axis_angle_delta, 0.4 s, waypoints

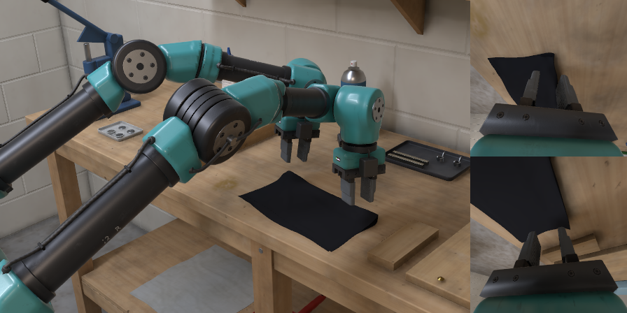R 776 -92 968, -8 -10 -99, 99 -12 -7, 34. L 771 153 968, -15 -1 -99, 98 -13 -15, 32. Camera 66 -1029 1609, 38 82 -42, 89 -45 -6

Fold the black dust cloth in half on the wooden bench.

right position: -7.0 2.4 1.6; rotation: 0.30 -0.36 -0.89 30.8
left position: -0.2 -3.8 1.7; rotation: -0.07 -0.11 -0.99 28.0
